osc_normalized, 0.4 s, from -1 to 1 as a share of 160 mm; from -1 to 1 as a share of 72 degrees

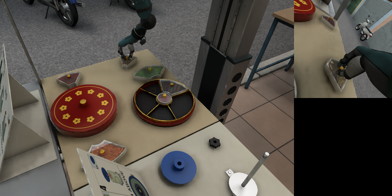R 370 -218 45, 0 0 -100, 80 -60 0, 8, tips 15 33 124, 24 54 126, 6 57 125. Base. Camera 700 705 701, -31 -64 -70, -90 44 1

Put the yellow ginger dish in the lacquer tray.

[-0.001, 0.015, 0.142, 0.000, 0.000, 0.000, 1.00, 0.000, 0.001, 0.003, -0.003, -0.006, 0.002, -0.004, -0.005, 0.000, 0.000, 0.000, 0.000]
